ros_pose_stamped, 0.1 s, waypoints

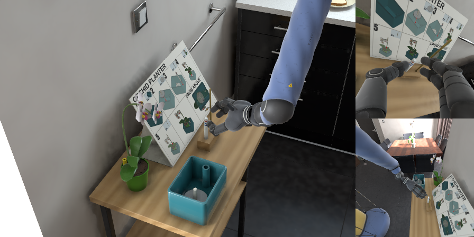R 873 -167 163, 67 -49 -55, -33 -87 37, 27, tips 0 -25 177, 15 24 178, -15 24 178. Base. Camera 685 1084 1206, 19 -75 -64, -98 -21 -4
pose: {position: {x: 0.8727, y: -0.1672, z: 0.1630}, orientation: {x: 0.877, y: -0.075, z: 0.405, w: 0.246}}
gripper: {position: 0.0268}
thumb: {thumb_x: 0.0000, thumb_y: -0.0255, thumb_z: 0.1767}
index: {index_x: 0.0152, index_y: 0.0237, index_z: 0.1779}
middle: {middle_x: -0.0152, middle_y: 0.0240, middle_z: 0.1781}
base: {forward: 0.0000, left: 0.0000, turn_left: 0.000}

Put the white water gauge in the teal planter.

pose: {position: {x: 0.8925, y: -0.1822, z: 0.1463}, orientation: {x: 0.877, y: -0.073, z: 0.405, w: 0.246}}
gripper: {position: 0.0266}
thumb: {thumb_x: 0.0000, thumb_y: -0.0250, thumb_z: 0.1767}
middle: {middle_x: -0.0152, middle_y: 0.0237, middle_z: 0.1782}
base: {forward: -0.0003, left: 0.0001, turn_left: -0.001}
